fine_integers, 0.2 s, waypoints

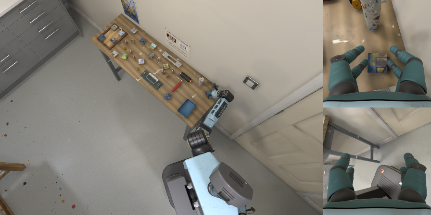R 301 -174 692, 33 77 -54, 36 -63 -69, 112, tips 19 -66 131, 19 66 131, -19 66 131, -19 -66 131. L 375 612 855, -18 60 -78, 96 29 0, 54, tips 19 35 131, 19 -35 131, -19 -28 131, -19 31 132. Base. Camera -111 115 2324, 5 32 -95, 95 -31 -5
30080,-17433,69159,-21861,-2324,-5899,11170,1859,-6591,13113,1857,6579,13118,-1857,6580,13117,-1857,-6578,13118,37530,61216,85544,-15182,-20459,-5349,5428,1858,3523,13105,1857,-3525,13121,-1857,-2846,13133,-1857,3070,13194,0,0,0

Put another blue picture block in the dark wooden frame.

30084,-17436,69156,-21859,-2325,-5903,11170,1859,-6583,13116,1857,6567,13122,-1857,6567,13122,-1857,-6567,13122,37525,61245,86204,-15182,-20457,-5342,5431,1858,3546,13106,1857,-3511,13134,-1857,-1430,12833,-1857,1629,12893,-4,-8,-1
